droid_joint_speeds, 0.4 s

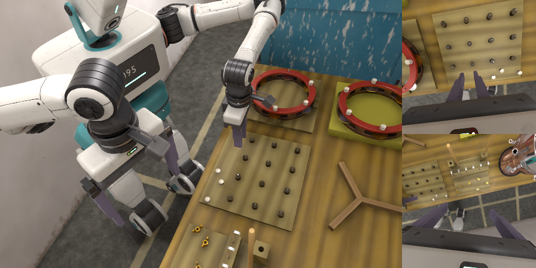R joints 140 29 -118 76 -49 101 -140, 470 -200 318, 0 0 -100, 0 -100 0, 128. L joints 105 42 -101 115 -81 85 -87, 399 158 76, 0 1 -100, 37 -93 -1, 28. Torso joints 245. Base. Camera 782 -298 820, -50 41 -76, 72 69 -11

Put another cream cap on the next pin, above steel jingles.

[0.00, -0.01, 0.00, -0.01, 0.00, 0.01, 0.00, 0.00, -0.05, -0.64, 0.02, -0.23, 0.02, -0.10, 0.39, 0.78, -0.003, 0.000, 0.000, 0.000]
